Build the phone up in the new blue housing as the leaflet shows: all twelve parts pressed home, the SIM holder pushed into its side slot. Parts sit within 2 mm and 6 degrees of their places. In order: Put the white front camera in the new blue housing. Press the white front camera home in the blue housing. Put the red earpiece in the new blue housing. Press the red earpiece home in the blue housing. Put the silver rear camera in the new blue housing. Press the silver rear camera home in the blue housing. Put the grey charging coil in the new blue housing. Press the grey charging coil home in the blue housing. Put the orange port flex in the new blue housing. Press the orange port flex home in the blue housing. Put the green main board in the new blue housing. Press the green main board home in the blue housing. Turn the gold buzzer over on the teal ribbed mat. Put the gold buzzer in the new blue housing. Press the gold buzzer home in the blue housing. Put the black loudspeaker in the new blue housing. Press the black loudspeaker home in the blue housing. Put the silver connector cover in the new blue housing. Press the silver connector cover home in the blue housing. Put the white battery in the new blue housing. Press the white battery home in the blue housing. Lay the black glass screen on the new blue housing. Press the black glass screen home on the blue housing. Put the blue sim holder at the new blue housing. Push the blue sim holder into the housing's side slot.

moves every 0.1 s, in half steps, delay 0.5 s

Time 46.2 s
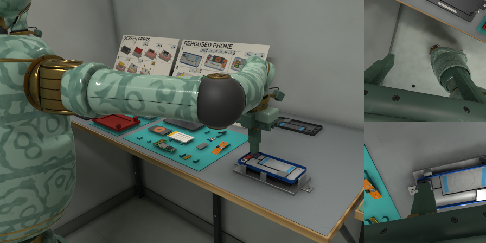C522 R542608446500600500571501430000e512546380 L350566550500600500582500443110e286539533

R500510500
R500512500
R498512499
R498516499
hold
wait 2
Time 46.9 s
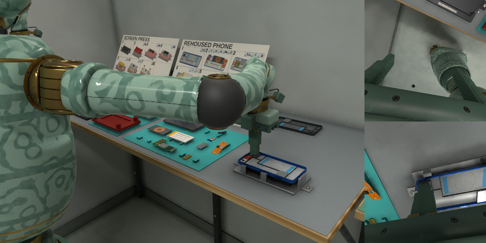C522 R542609445500600500571500430000e512546380 L350566550500600500582500443110e286539533

R498498499
R493482502500500500510
R477470520500500500509
R455470538500500500510
R436482558
R424494569500500500511
